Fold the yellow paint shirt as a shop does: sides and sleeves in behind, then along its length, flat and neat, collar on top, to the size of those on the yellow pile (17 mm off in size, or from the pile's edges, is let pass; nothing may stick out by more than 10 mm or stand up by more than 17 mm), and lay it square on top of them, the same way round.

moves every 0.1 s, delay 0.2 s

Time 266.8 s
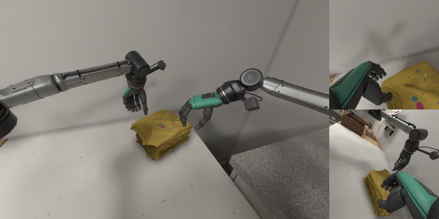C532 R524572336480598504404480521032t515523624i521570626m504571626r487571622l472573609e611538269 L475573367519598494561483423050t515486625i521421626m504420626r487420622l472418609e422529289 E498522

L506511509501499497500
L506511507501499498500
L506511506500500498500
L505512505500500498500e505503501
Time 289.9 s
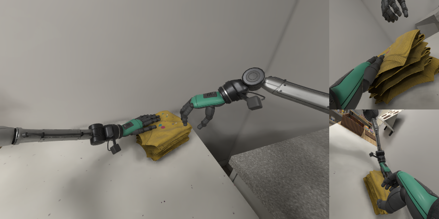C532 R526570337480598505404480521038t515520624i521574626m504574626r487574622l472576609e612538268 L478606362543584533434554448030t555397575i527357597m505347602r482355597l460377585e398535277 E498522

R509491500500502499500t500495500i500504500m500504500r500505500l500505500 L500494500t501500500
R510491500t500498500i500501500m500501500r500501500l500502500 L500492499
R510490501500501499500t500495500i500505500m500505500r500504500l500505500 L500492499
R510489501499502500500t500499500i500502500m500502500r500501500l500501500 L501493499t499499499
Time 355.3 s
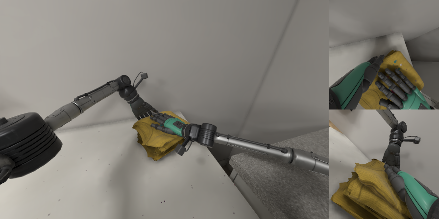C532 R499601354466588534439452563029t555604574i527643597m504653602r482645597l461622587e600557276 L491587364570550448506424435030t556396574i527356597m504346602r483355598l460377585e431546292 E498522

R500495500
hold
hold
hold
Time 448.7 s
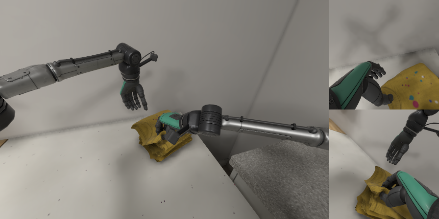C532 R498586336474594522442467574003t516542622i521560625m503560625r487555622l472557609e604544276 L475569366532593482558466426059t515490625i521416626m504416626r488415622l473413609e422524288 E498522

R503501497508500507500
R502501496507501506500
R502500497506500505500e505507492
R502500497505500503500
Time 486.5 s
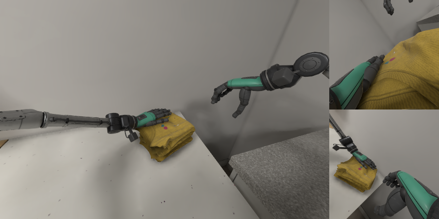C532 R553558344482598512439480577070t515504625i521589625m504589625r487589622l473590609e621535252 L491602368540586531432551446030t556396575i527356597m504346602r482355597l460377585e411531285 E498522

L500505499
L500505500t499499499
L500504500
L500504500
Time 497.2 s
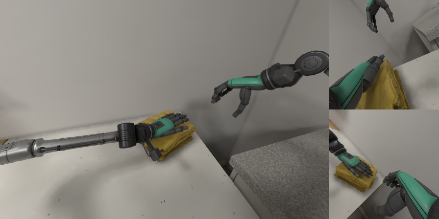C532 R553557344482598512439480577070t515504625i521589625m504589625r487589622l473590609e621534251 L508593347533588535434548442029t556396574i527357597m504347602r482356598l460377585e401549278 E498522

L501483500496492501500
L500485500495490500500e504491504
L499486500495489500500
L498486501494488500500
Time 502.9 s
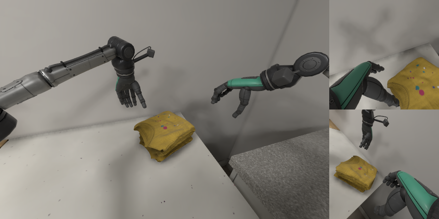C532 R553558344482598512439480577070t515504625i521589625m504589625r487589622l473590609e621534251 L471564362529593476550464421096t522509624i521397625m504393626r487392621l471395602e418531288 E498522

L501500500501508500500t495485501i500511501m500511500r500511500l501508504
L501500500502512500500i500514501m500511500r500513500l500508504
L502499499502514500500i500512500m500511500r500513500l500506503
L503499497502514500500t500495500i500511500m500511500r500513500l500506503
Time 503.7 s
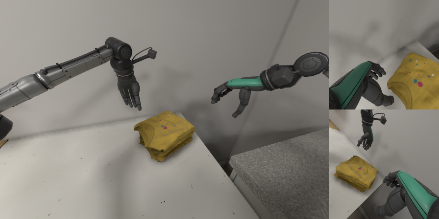C532 R553558344482598512439480577070t515504625i521589625m504589625r487589622l473590609e621534251 L473564361521594473524468408061t515495625i521419626m504419626r487419621l473414610e416532287 E498522

L506499494502515500500t500498500r500503500l500504500
L507499493502516500500t501492499i500507499m500505499e495499498
L508499492503516500500t500497500i500501500m500501500
L507499492503516500500t500494500i500502500m500501500
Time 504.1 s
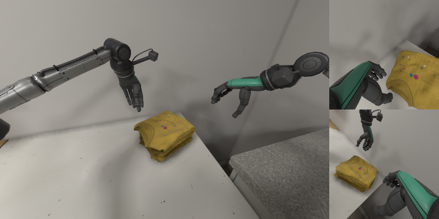C532 R553558344482598512439480577070t515504625i521589625m504589625r487589622l473590609e621534251 L475564359514595472504471404049t515487624i521424625m504423625r487422621l472419609e414533286 E498522

L508499491502516499500t499500500i500497500m500498500
L509500490502517499500
L510499490502517499500t500501500
L509499490502517499500
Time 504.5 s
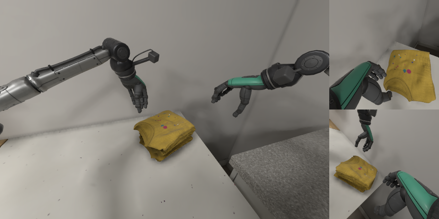C532 R553557344482598512439480577070t515504625i521589625m504589625r487589622l473590609e621534251 L478564355508596473481475405046t515483624i521423625m504423625r487422621l472420609e412534286 E498522

L509500490502517499500
L510500489502517498500
L510499489502517498500
L510500488502518498500
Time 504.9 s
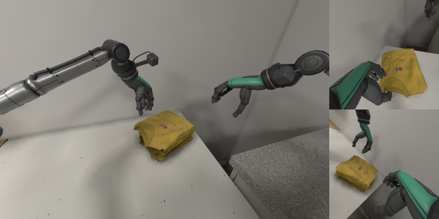C532 R553557344482598512439480577070t515504625i521589625m504589625r487589622l473590609e621534251 L482564351502597475456479413046t515484624i521423625m504422625r487422621l472420609e411536285 E498522

L510500489502518498500
L511499489502518498500e500501500
L511499488502518498500
L511499488501518498500
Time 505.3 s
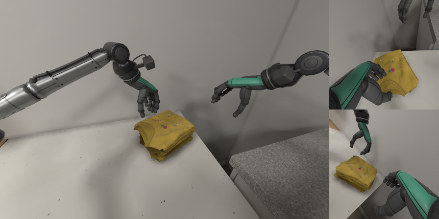C532 R553557344482598512439480577070t515504625i521589625m504589625r487589622l473590609e621534251 L486564347499597477437482425046t515484624i521423625m504422625r487422621l472420609e411537285 E498522

L510500488501518498500
L510500489501518498500
L510500490500518499500
L510499490500518499500
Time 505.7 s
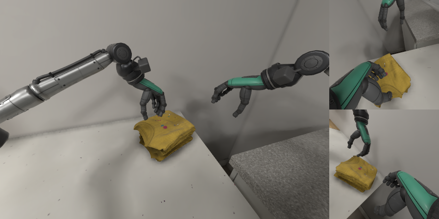C532 R553557344482598512439480577070t515504625i521589625m504589625r487589622l473590609e621534251 L491564341495598480417485446046t515484624i521423625m504422625r487422621l472420609e412539286 E498522

L510499490500518499500
L509500490500518500500
L509500490499518500500
L508500491499518500500
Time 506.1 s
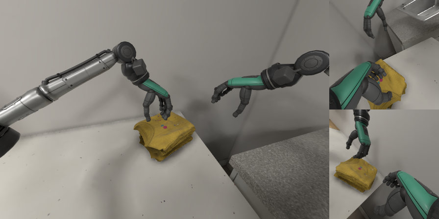C532 R553557344482598512439480577070t515504625i521589625m504589625r487589622l473590609e621534251 L494564338492598482407486466046t515484624i521423625m504422625r487422621l472420609e416540288 E498522

L508501491500518500500
L508503492500517500500e511499503
L507505492500517500500e510500503
L506507493500517500500e511501503
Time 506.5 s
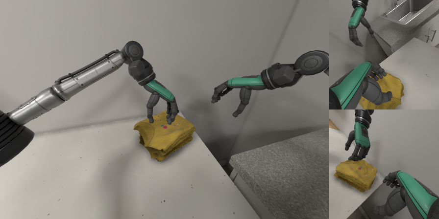C532 R553557344482598512439480577070t515504625i521589625m504589625r487589622l473590609e621534251 L497565335487598484402485490046t515484624i521423625m504422625r487422621l472420609e421541289 E498522

L505510494499517500500
L505510495499517500500
L505512495500517500500
L504512495500517500500
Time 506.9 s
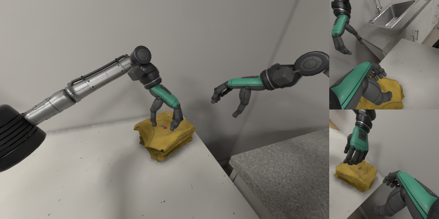C532 R553558344482598512439480577070t515504625i521589625m504589625r487589622l473590609e621534251 L499568332483598487402485515046t515484624i521423625m504422625r487422621l472420609e426542291 E498522

L503512496500516500500
L502513497500516500500
L501513498500516500500
L501512498500516500500
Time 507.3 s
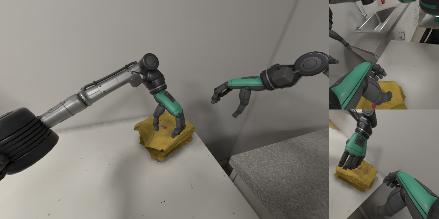C532 R553558344482598512439480577070t515504625i521589625m504589625r487589622l473590609e621534251 L501574331481598492409485540046t515484624i521423625m504422625r487422621l472420609e431544292 E498522

L501511499500515500500
L501510499500515500500
L500510500500514500500
L499509500500514500500e510496502
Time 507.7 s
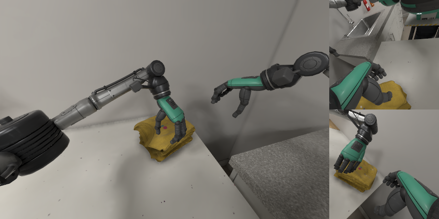C532 R553558344482598512439480577070t515504625i521589625m504589625r487589622l473590609e621534251 L501579331480598496419485556046t515484624i521423625m504422625r487422621l472420609e436546292 E498522

L500507499499514500500e509491502
L500504499500514500500e509491502
L500503499500514500500e510493501
L500501500500511500500
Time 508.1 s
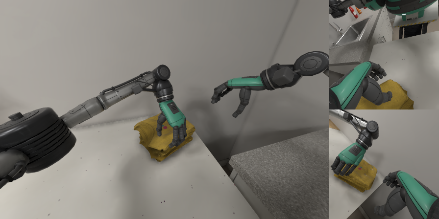C532 R553557344482598511439480577070t515504625i521589625m504589625r487589622l473590609e621534251 L501581330479598500432486572046t515484624i521423625m504422625r487422621l472420609e439543293 E498522

hold
hold
hold
L500504499t500501500
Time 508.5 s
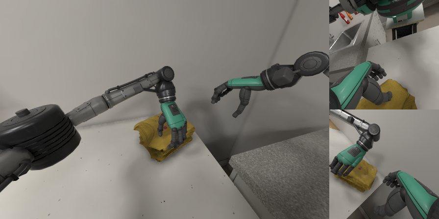C532 R553558344482598512439480577070t515504625i521589625m504589625r487589622l473590609e621534251 L501582331479598502439486578046t515484624i521423625m504422625r487422621l472420609e442542293 E498522

L500509499t500501500
L500511500t501500500
L499510501499500499500t500498500i500502500m500502500r500502500l500502500
L499507501498500499500t500495500m500501500
L498505501498500499500t500498500m500502500l500501500
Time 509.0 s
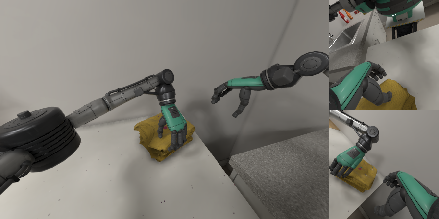C532 R553558344482598512439480577070t515504625i521589625m504589625r487589622l473590609e621534251 L501586331479598502439486578047t515484624i521423625m504422625r487422621l472420609e442544293 E498522

L498503501499500499500t500498500i500501500r500505500l500505500
L498501502499500499500t500492499i500505500m500503500r500506500l500506500
L498500503t500496500m500504500r500504500l500503500
L499500502501500500500t500499500i500501500m500501500r500503500l500503500
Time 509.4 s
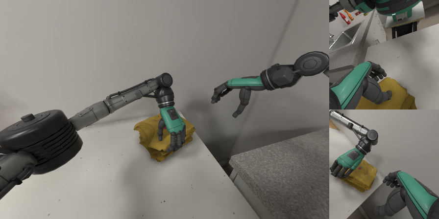C532 R553558344482598512439480577070t515504625i521589625m504589625r487589622l473590609e621534251 L500588331481598499439488578041t515481624i521425625m504424625r487426621l472424610e442545293 E498522

L498500502502500501500t500492498i500504499m500503499r500504500l500504500
L498499502t501483496i500508498m500505499
L498499502501500502500t502480495i499510498m500506499
L499500501502500502500i499508499m500505499r500502500l501503500
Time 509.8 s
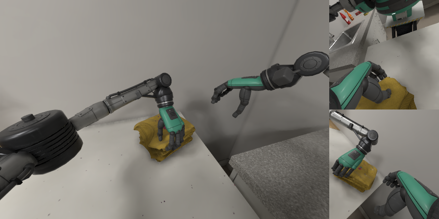C532 R553558344482598512439480577070t515504625i521589625m504589625r487589622l473590609e621534251 L500588332480598500439487578028t515472623i521430625m505428625r488431621l472429610e442545293 E498522

L498500501502500502500t501492497i500506499m500505499r500504500l501504500
L498500502502500501500t500495498i500505499m500505499r500504500l500505500
L499499501502500501500t500496499i500505499r500504500
Lt500496499m500503500r500503500l500503500
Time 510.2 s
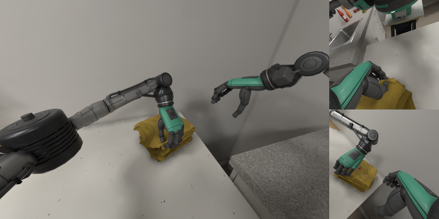C532 R553558344482598512439480577070t515504625i521589625m504589625r487589622l473590609e621534251 L499588333478597502439484578004t517456619i521439623m505435623r488435621l473433610e442545293 E498522

L500499500t500495499i500505499m500503500r500503500
Lm500503500l500502500
Lt500497500r500502500l500502500
Lt499500501i500503500r500502500l500502500
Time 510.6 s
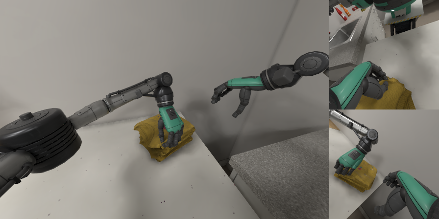C532 R553558344482598512439480577070t515504625i521589625m504589625r487589622l473590609e621534251 L499588333477597504439483577002t517456620i521440624m505437624r488439621l472437610e442544293 E498522

Lt499503501i500502500m500501500r500502500l500502500
Lt499504501i500501500r500502500l500502500
Lt499505502r500502500l500502500
Lt499504502i500499501
Lt499504502m500500501
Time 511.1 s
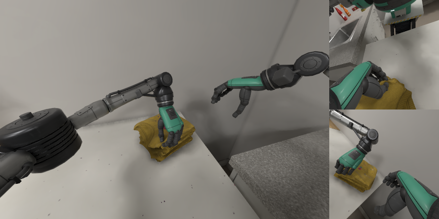C532 R553558344482598512439480577070t515504625i521589625m504589625r487589622l473590609e621534251 L499588333477597504439483577005t516459622i521441624m505438624r488442622l472440610e442544293 E498522

hold
Lr500501500l500501500
Lm499501500r500502500
Lr500501500
L500500500501500501500t500501500m500501500r500499500l500499500e499496500
Lt500499500i500503500m500503500r500498500
L499499501501500501500t500496499i500502500m500501500r500501500l500501500
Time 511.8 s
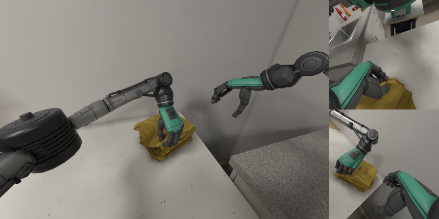C532 R553558344482598512439480577070t515504625i521589625m504589625r487589622l473590609e621534251 L499588333477597504439483577010t515464624i521440625m504439625r488444622l472442610e442544293 E498522

Lt501487496i500506498m500503499
L499499501t502480493i500510496m500505498r500503500l501502500
hold
L499499500499500499500l500501500
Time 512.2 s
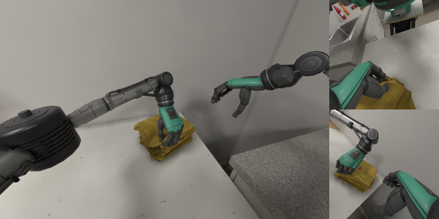C532 R553558344482598512439480577070t515504625i521589625m504589625r487589622l473590609e621534251 L498587334476597505439481577002t515459623i521443625m504441625r487444622l472442610e442543293 E498522

Lt502485494m501505498r500501500l500501500
Li499510497m501506498l500501500
L500500500
Lt502484493r500501500l500501500
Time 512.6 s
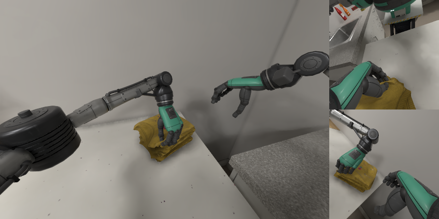C532 R553557344482598512439480577070t515504625i521589625m504589625r487589622l473590609e621534251 L498587334477597504439482577001t516458623i521442625m504441625r487446622l472444610e442543293 E498522

Li499511496l500501500
L500500500501500501500m500506498r500501500
L500500499504500503500
L501500499507500506500l500501500
L501500499509499508500t502483493r500501500
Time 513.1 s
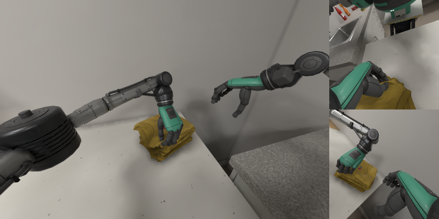C532 R553558344482598512439480577070t515504625i521589625m504589625r487589622l473590609e621534251 L498587334476597505439481577001t516458623i521443625m504442625r487447622l472445610e441543293 E498522

L501499498511499509500
L501500498512500509500
L501500498512500510500
L500500499511500510500
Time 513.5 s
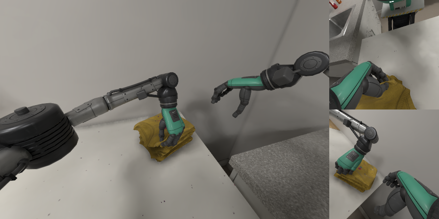C532 R553558344482598512439480577070t515504625i521589625m504589625r487589622l473590609e621534251 L498587334465592518442464573001t516458623i521443625m504442625r487447622l472446610e440541293 E498522

L501500499510500509500
L501501499509500507500
L501500499507500506500
hold
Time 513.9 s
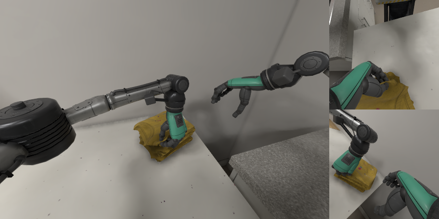C532 R553558344482598512439480577070t515504625i521589625m504589625r487589622l473590609e621534251 L498587334453582532448444565000t516458623i521443625m504442625r487447622l472446610e441538293 E498522

L500499499501500501500
hold
hold
hold
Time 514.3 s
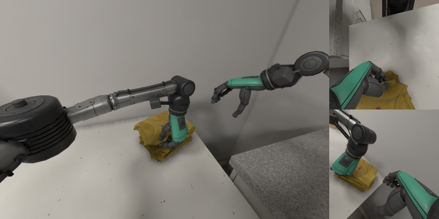C532 R553558344482598512439480577070t515504625i521589625m504589625r487589622l473590609e621534251 L498587334450579535450441563000t516458623i521443625m504442625r487447622l472446610e441538293 E498522

hold
L500500499
L501501497e500497500
L502501497499500499500
L502500497
hold
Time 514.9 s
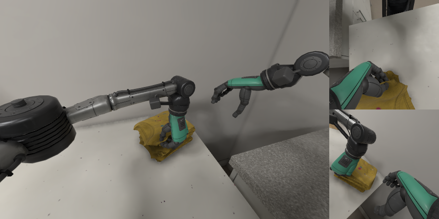C532 R553558344482598512439480577070t515504625i521589625m504589625r487589622l473590609e621534251 L499587333450579535450441563000t516458623i521443625m504442625r487447622l472446610e441537293 E498522

hold
hold
L502500497499500499500
L503500495496501496500t501488495i499508497m500504498r500499500l500499500
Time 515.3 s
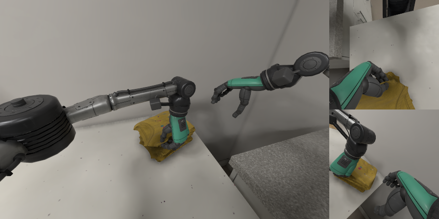C532 R553558344482598512439480577070t515504625i521589625m504589625r487589622l473590609e621534251 L499587333451580534450442564000t516458623i521443625m504442625r487447622l472446610e441537293 E498522

L503499495492501493500t500499499i500501499m500500499r500494500l500494500
L501499498488500490500t500506501i500498500m500499500r500493500
L500499500486499489500t500512501i500493500m500494500r500490500l501493500
L500499500485500489500t499510501i500496500m500497500r500496500l500496500
